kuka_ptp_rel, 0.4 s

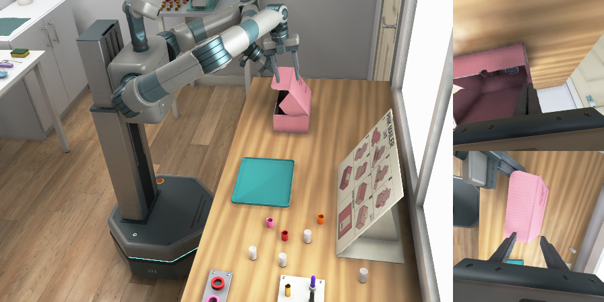R joints 123 14 -103 82 -66 86 -26, 646 -16 231, 17 0 -99, 99 1 17, 65. L joints 102 40 -94 132 50 -88 91, 635 153 127, 76 -1 -66, 4 100 3, 2. Torso joints 546. Base. Camera 787 -1622 1104, -20 77 -60, 98 19 -8

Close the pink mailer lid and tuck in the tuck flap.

R: PTP_REL {A1 -1.56, A2 -2.72, A3 -0.22, A4 -0.66, A5 -0.94, A6 -1.49, A7 1.91}
L: GRIP(0.0)
